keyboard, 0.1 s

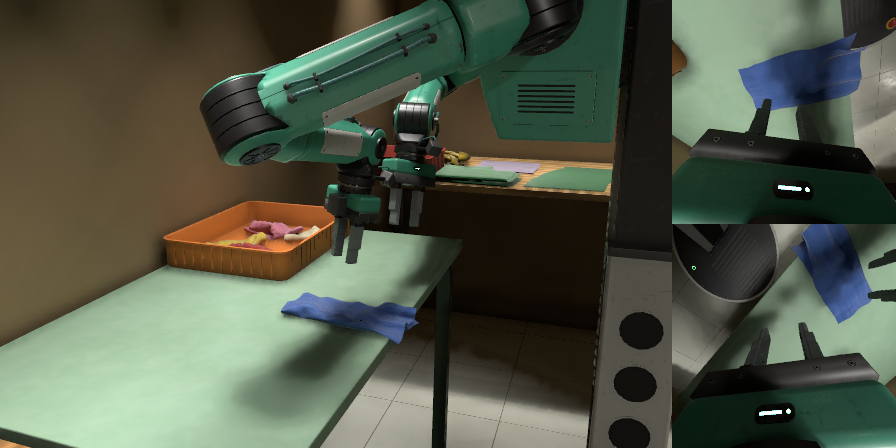R 139 340 1313, -11 96 -25, -82 -23 -52, 43. L 13 370 1180, -15 99 -3, 56 6 -83, 37. Base. Camera 489, 0 26 97, 100 1 0

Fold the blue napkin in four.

R> a2 r2 w5 i1 e2 L> d5 s6 i2 q3 j1
